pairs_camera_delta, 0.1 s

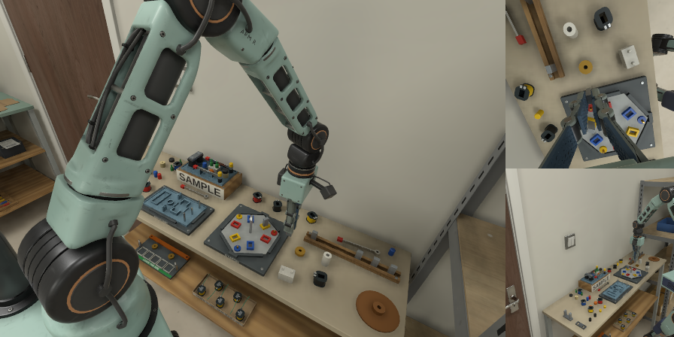R 105 156 731, -5 83 56, -50 47 -73, 9. Base. Camera 1467, 6 -82 -56

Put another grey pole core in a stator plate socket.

position x=-48 y=-2 z=+6 rotation rx=-0.2 ry=-0.3 rz=+0.4 grip=-9 | base forward=+0 left=+0 turn_left=+0.0
